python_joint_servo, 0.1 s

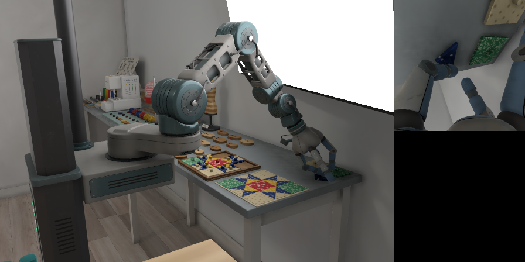R joints 56 -66 47 101 25 6 39, 665 -188 41, 45 -35 -82, 65 -50 57, 16, tips 0 -17 157, 124 0 138, 0 18 158, -124 0 138. Torso joints 568. Base. Camera -244 -963 465, 46 85 -24, 87 -48 -3
arm.servo_j([0.975, -1.158, 0.817, 1.765, 0.442, 0.112, 0.689])
arm.gripper.move(0.016)
arm.move_thumb(0.000, -0.017, 0.157)
arm.move_index(0.124, 0.000, 0.138)
arm.move_middle(0.000, 0.018, 0.158)
arm.move_ring(-0.124, 0.000, 0.138)
torso.move(0.568)
base.move(0.000, 0.000, 0.000)

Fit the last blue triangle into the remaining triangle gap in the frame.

arm.servo_j([0.942, -1.200, 0.805, 1.801, 0.473, 0.119, 0.757])
arm.move_thumb(0.000, -0.017, 0.158)
arm.move_index(0.123, 0.000, 0.138)
arm.move_ring(-0.123, 0.000, 0.139)
base.move(0.000, 0.000, 0.001)
